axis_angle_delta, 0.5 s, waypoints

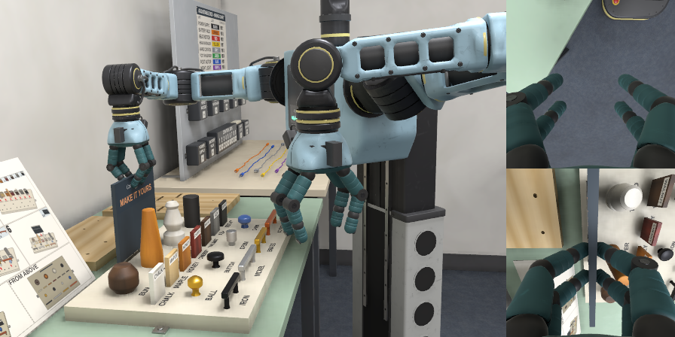R 464 -178 994, -2 1 -100, -82 57 2, 1, tips 18 -7 131, 19 10 131, -19 10 131, -19 -7 130. L 303 361 1013, 0 0 -100, -100 0 0, 60, tips 18 38 131, 19 -38 131, -19 -38 131, -19 38 131. Base. Camera 661 983 1238, -38 -91 -19, -92 39 -4

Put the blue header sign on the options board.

right position: 0.2 -0.1 -0.2; rotation: -0.06 0.13 0.99 0.5; gripper: 0.0; thumb: 0.0 2.3 -1.4; index: 0.0 -3.7 -2.7; middle: 0.0 -3.6 -2.6; ring: 0.0 3.3 -2.4
left position: 0.0 0.0 0.0; thumb: 0.0 0.0 0.0; index: 0.0 -0.1 0.0; middle: 0.0 0.0 0.0; ring: 0.0 0.0 0.0
